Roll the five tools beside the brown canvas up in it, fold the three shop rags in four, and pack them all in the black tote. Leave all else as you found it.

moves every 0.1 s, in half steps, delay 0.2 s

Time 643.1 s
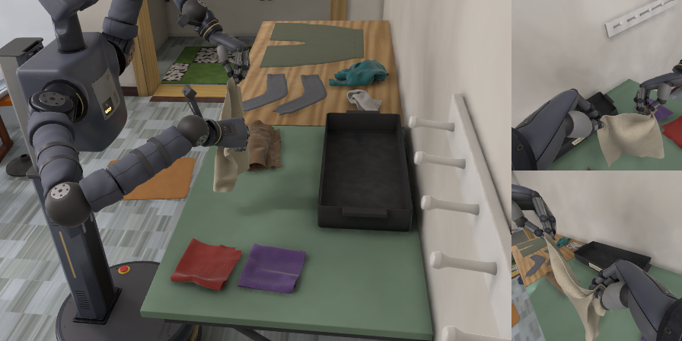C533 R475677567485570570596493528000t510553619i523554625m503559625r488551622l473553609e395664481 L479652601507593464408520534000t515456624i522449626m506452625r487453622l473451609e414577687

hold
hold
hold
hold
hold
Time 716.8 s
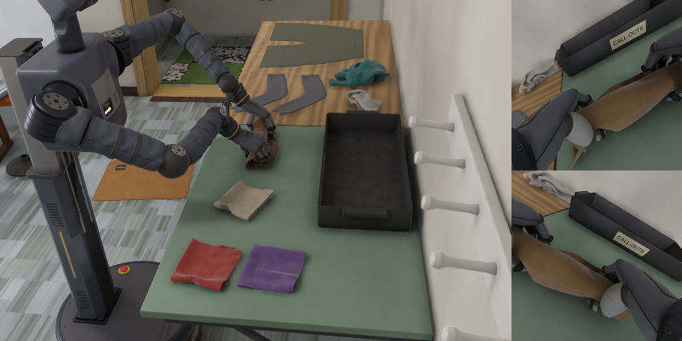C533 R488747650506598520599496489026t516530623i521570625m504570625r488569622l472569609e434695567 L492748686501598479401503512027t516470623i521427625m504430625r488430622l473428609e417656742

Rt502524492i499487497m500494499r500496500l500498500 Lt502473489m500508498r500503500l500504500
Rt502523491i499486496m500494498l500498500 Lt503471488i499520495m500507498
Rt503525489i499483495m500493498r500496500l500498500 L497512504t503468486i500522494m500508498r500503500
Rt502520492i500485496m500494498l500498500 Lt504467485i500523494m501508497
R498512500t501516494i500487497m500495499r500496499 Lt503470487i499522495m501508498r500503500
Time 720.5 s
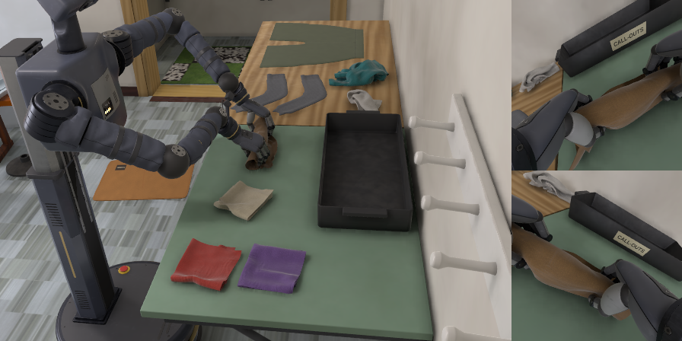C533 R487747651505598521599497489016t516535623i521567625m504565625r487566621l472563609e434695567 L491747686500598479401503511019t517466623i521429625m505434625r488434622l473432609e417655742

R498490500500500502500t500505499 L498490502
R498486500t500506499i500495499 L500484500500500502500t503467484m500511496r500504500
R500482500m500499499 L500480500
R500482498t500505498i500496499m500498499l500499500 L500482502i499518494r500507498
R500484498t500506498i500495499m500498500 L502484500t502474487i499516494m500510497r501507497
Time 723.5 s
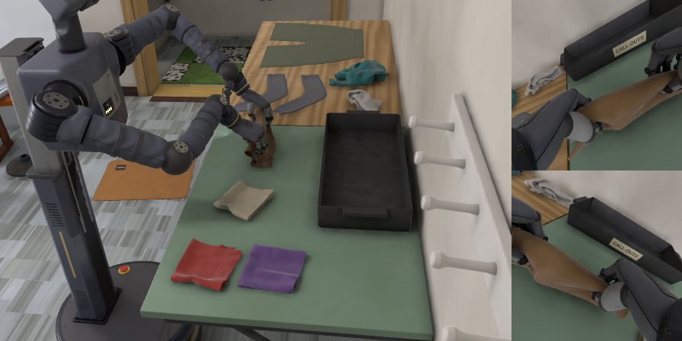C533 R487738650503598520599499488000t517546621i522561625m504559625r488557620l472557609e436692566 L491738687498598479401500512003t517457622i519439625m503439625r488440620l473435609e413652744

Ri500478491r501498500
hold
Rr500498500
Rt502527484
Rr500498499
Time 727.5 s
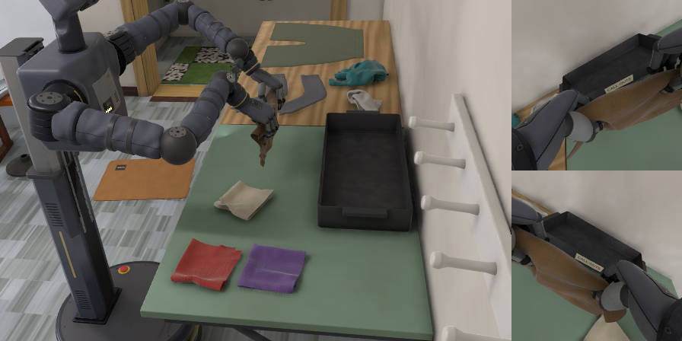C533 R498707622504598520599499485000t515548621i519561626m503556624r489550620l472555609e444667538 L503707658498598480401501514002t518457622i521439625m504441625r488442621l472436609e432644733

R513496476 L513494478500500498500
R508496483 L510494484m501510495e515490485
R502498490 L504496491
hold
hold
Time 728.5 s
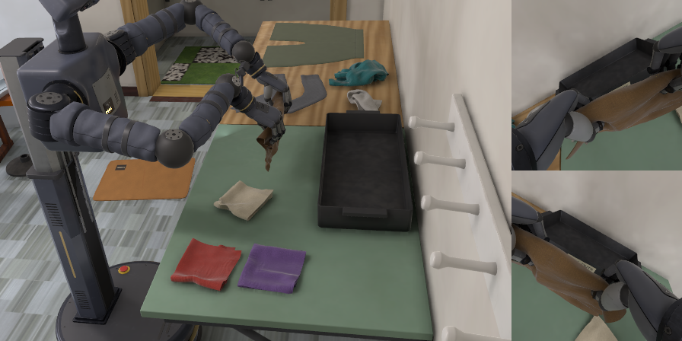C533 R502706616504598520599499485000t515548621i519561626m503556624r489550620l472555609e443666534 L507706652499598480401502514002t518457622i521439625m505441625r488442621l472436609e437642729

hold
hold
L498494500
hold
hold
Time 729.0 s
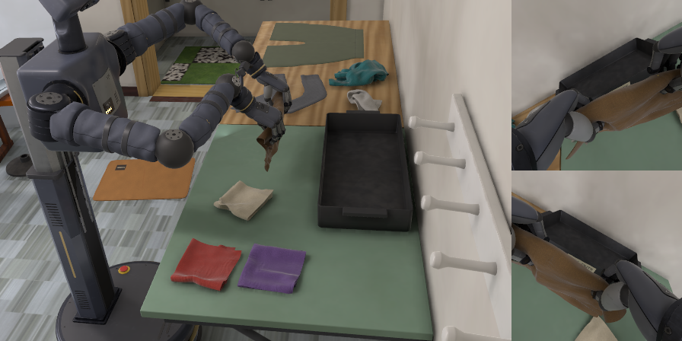C533 R502706616504598520599499485000t515548621i519561626m503556624r489550620l472555609e443666534 L507706652499598480401502514002t518457622i521439625m505441625r488442621l472436609e437642729

Rt505527484
hold
hold
R498496500 L500494500
R500488500499502496500 L502484500498500498500
R504478499499502494500 L502474498497500493500
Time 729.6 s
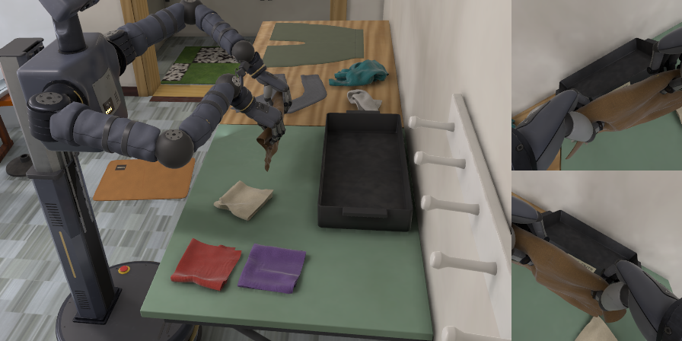C533 R502706616504598520599499485000t515548621i519561626m503556624r489550620l472555609e443666534 L507706652499598480401502514002t518457622i521439625m505441625r488442621l472436609e436642729

R504474499500500492500 L504470499497500493500
R504474499498500491500 L504472501497500493500
R504474499498500491500 L504472501498500491500l500502500
R504476501500500492500 L504474501498500491500
R500484500 L502480500
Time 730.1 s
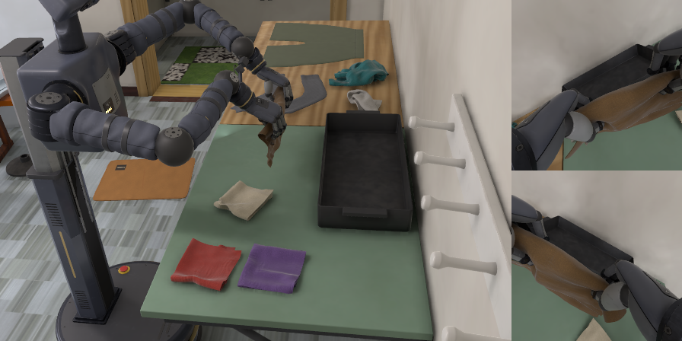C533 R503702615510598519599493485000t515548621i519561626m503556624r489550620l472555609e443664534 L509701651503598478401506515002t518457622i521439625m505441625r488442620l472437609e435642730

Ll501503499
R498496498
hold
Li499520492
L498496500m500510496
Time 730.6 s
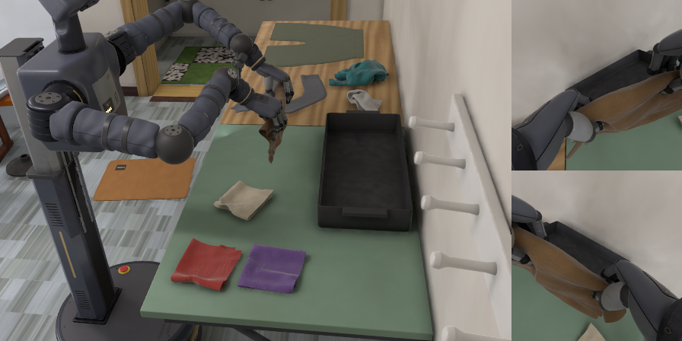C533 R504698615513597519598489485000t515548621i519561626m503556624r489550620l472555609e443663534 L510698651507597478402510515002t518457622i521439625m505441625r488442620l472438609e434642731

hold
Ll500501500
B502500500
B503500500
B505500500
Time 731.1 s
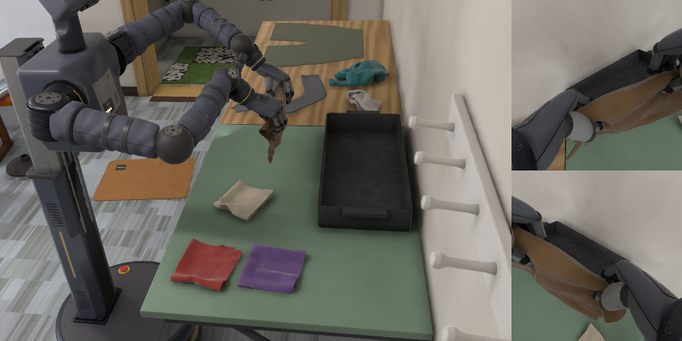C533 R504698615513597519598489485000t515548621i519561626m503556624r489550620l472555609e444663534 L510698651507597478402510515002t518457622i523439625m504442625r488442620l472438609e435642730

Ll501502500 B506500500
B507500500
B508500499
B509500499
R498498500 B509500500
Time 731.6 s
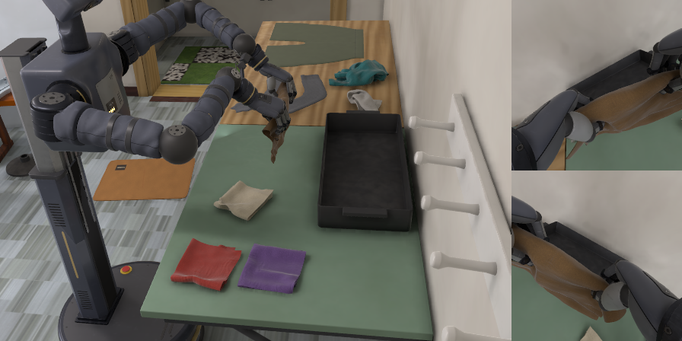C533 R507698615513597519598489485000t515548621i519561626m503556624r489550620l472555609e446663534 L512698651507597478402510515002t518457622i523439625m504442625r488442620l472438609e437642730

Li497521492 B510500500
B510500500
Li498521491 B510500500
Lt502469483l501502499 B510500500
Lm500510495 B511500500
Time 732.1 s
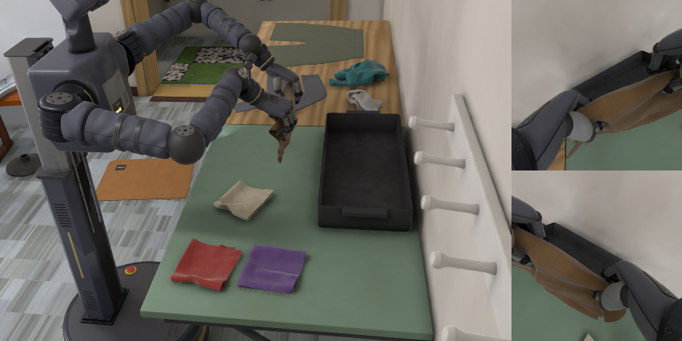C533 R512698614513597519598489485000t515548621i519561626m503556624r489550620l472555609e451663533 L517698650507597478402510515001t518457622i519440626m504442625r488442620l472438609e442642729

B510500500
B509500500
Lt503469482 B509500500
B508500500
Ll501501500 B507500500
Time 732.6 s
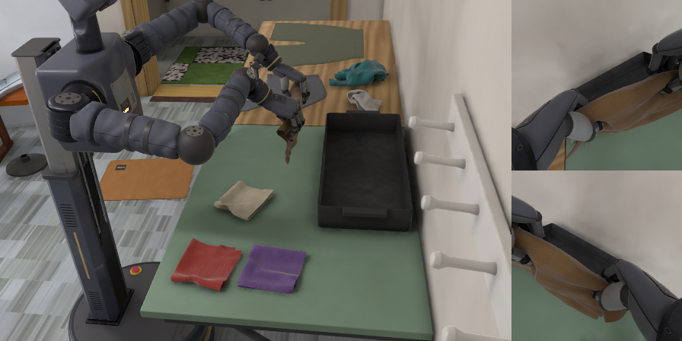C533 R517699614513597519598490485000t515548621i519561626m503556624r489550620l472555609e457663532 L523698649506597477402510515001t517457622i517440625m503442625r488442620l472439609e447642729

B505500500
B504500500
Ll501502500 B503500500
hold
hold
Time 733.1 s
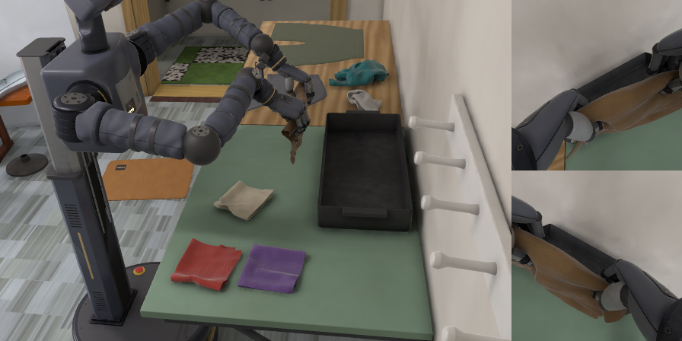C533 R521699613513597519598490485000t515548621i519561626m503556624r489550620l472555609e460663532 L526698649506597477402510515001t517457622i517440625m503442625r488442620l471438609e451642728

Ll502503499 B501500501
B503500501
B504500500
Ll501502500 B505500500
B507500500
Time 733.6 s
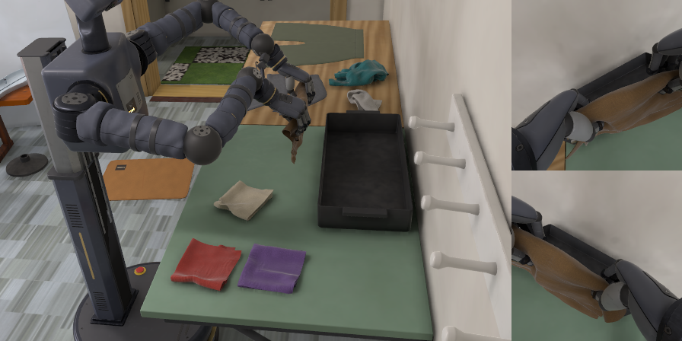C533 R521698613513597519598489485000t515548621i519561626m503556624r489550620l472555609e461663532 L527698649507597477402510515001t517457622i517440625m503442625r488442620l472439609e452642728

B508500500
Ll502503499 B509500500
B509500500
B510500499
B510500499
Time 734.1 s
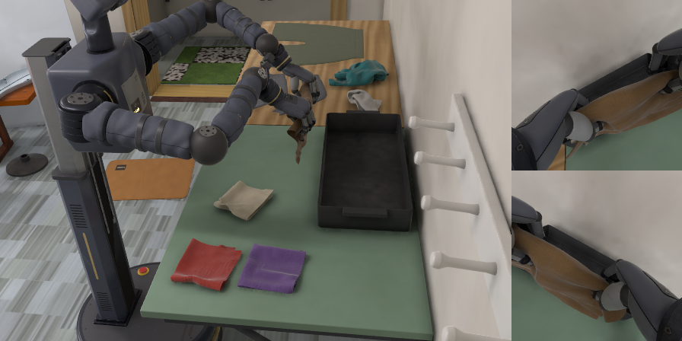C533 R525698613513597519598489485000t515548621i519561626m503556624r489550620l472555609e465663531 L531698649507597477402510515001t517457622i517440625m503442625r488442620l471439609e455642728

Ll501502500 B510500500
B510500500
B510500500
Ll501503499 B510500500
B510500500
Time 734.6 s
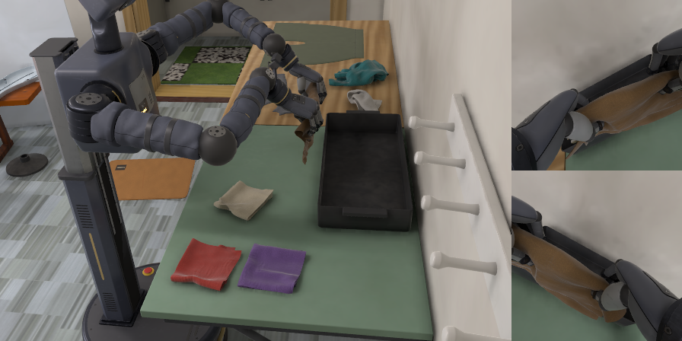C533 R531698612513597519598490485000t515548621i519561626m503556624r489550620l472555609e470663530 L536698648507597477402510515001t517457622i517440625m503442625r488442620l471439609e461642727

B509500500
B507500500
B506500500
B505500500
B504500501
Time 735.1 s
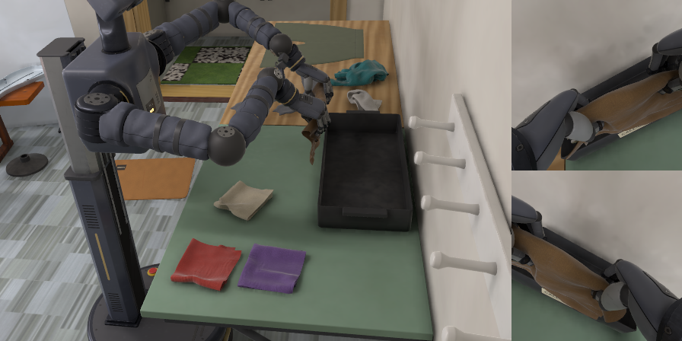C533 R536699611513597519598490485000t515548621i519561626m503556624r489550620l472555609e475663530 L541698647506597477402510515001t517457622i517440625m503442625r488442620l471440609e466642726

hold
hold
B501500500
B502500500
B503500500
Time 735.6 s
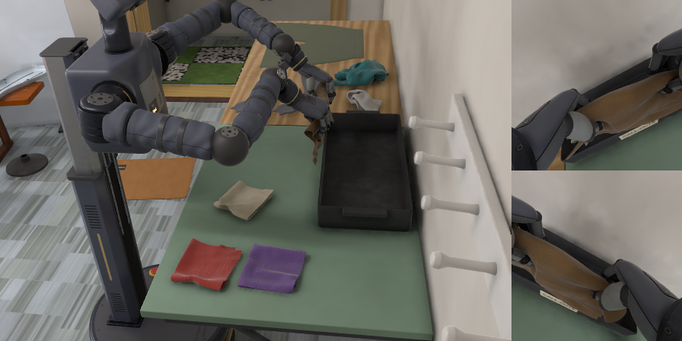C533 R537699611513597519598490485000t515548621i519561626m503556624r489550620l472555609e477663530 L543698647506597477402510515001t517457622i517440625m503442625r488442620l471440609e467642726

B505500500
B506500500
B507500500
B508500500
B509500500
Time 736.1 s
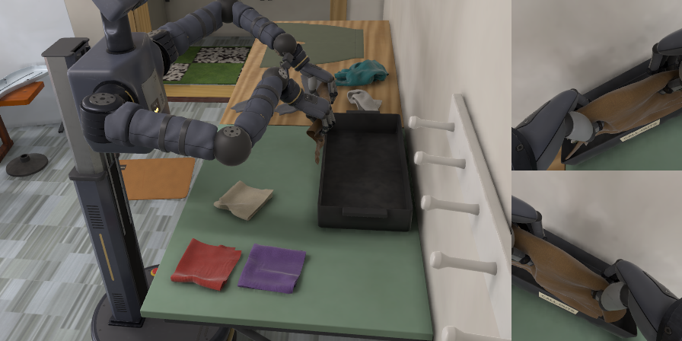C533 R540698611513597519598490485000t515548621i519561626m503556624r489550620l472555609e479663529 L545698646507597477402510515001t517457622i517440625m503442625r488442620l471440609e470642725

B510500500
B510500500
B510500500
B511500500
B511500500
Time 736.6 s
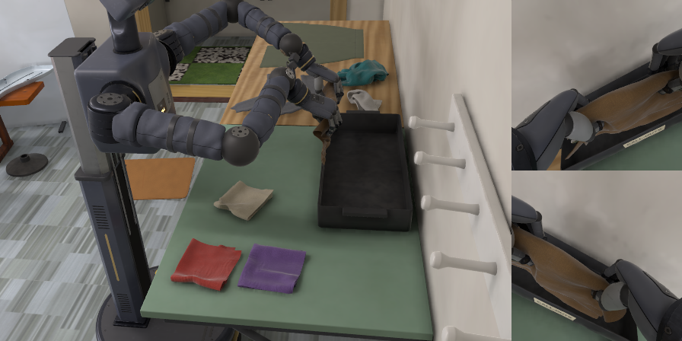C533 R545699610513597519598490485000t515548621i519561626m503556624r489550620l472555609e485663528 L550698646507597477402510515001t517457622i517440625m503442625r488442620l471440609e475642725

B510500500
B509500500
B509500500
B508500500
B507500500
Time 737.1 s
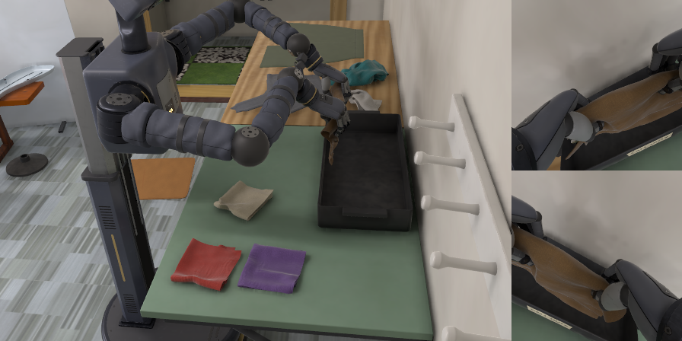C533 R550699609513597519598490485000t515548621i519561626m503556624r489550620l472555609e489663528 L555698645507597477402510515001t517457622i517440625m503442625r488442620l471440609e479642724

B506500500
B505500500
hold
B501500500
B501500500
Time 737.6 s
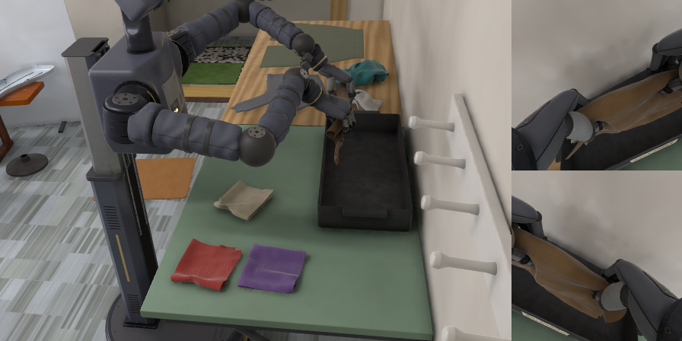C533 R553699609513597519598490485000t515548621i519561626m503556624r489550620l472555609e493663527 L559698644507597477402510515001t517457622i517440625m503442625r488442620l471440609e483642723

B503500500
B505500500
B508500500
B509500500
B507500500
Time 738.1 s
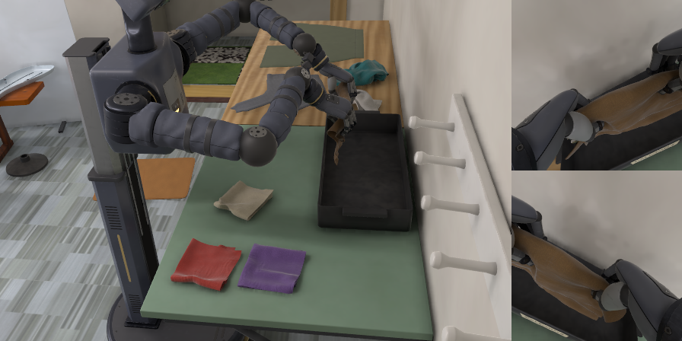C533 R554698608513597519598489485000t515548621i519561626m503556624r489550620l472555609e494663527 L560698644507597477402510515001t517457622i517440625m503442625r488442620l471440609e484642723

B504500500
hold
hold
hold
hold
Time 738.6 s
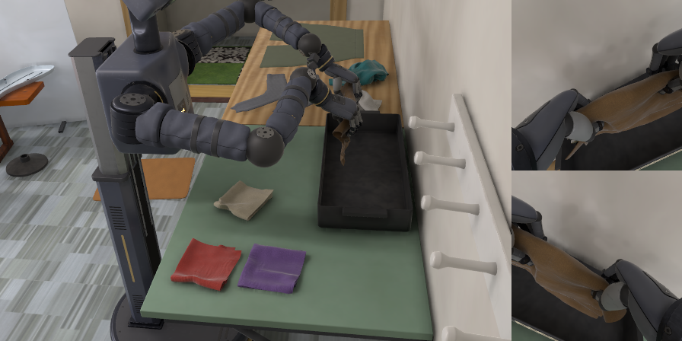C533 R558699608513597519598490485000t515548621i519561626m503556624r489550620l472555609e497663527 L563698644506597477402510515001t517457622i517440625m503442625r488442620l471440609e487642723

hold
hold
hold
hold
hold
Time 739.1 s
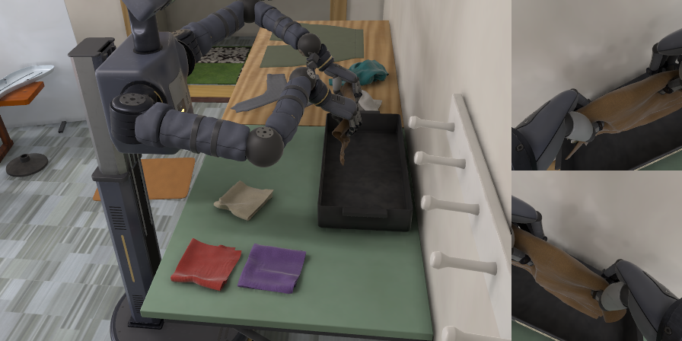C533 R558698608513597519598490485000t515548621i519561626m503556624r489550620l472555609e497663527 L563698644507597477402510515001t517457622i517440625m503442625r488442620l471440609e487642723

R509498498 L509496498
R519500496 L519496496
R530502494500500498500 L530498494500500498500
R535502491 L536502493l502502500
R537504491498500498500 L539504492499498496500
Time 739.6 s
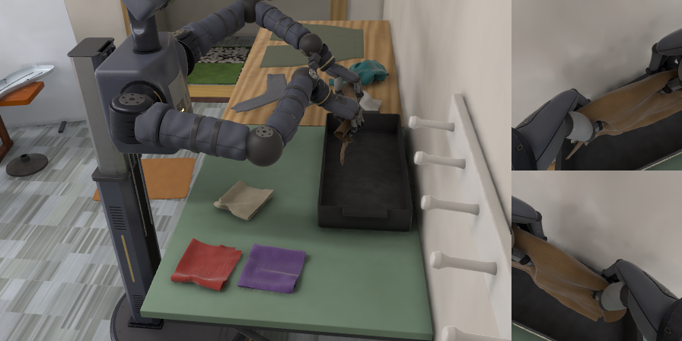C533 R560699608513597519598489485000t515548621i519561626m503556624r489550620l472555609e497663527 L565698643507597477402510515001t517457622i517440625m503442625r488442620l471440609e489642722

R536506493499500496500 L536504493
R534508493 L536504493501498496500
R534508493 L536504493l502503499
R534508493500502498500 L534508495
R532510494501502496500e503498513 L532508494499500496500e519500479
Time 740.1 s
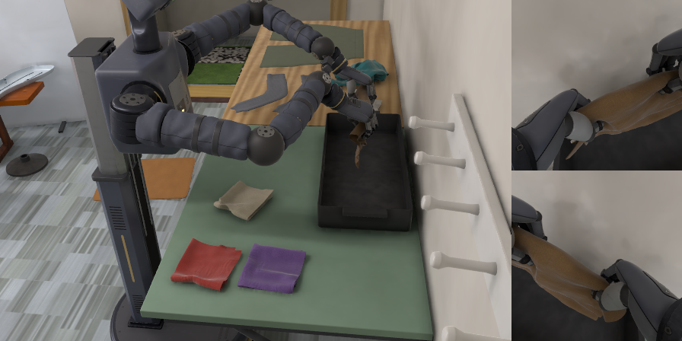C533 R570701606515597519598487486000t515548621i519562626m503556624r489550620l472555609e497664530 L575700642509597477402512515001t517457622i517440625m503442625r488442620l471440609e494643716

R530510494499500496500 L532508494
R530510494 L532508494501498496500l501502500
R530512494 L530510494
R530514494501500496500 L530512494500498498500
R530514494 L532512494499498496500l502503499
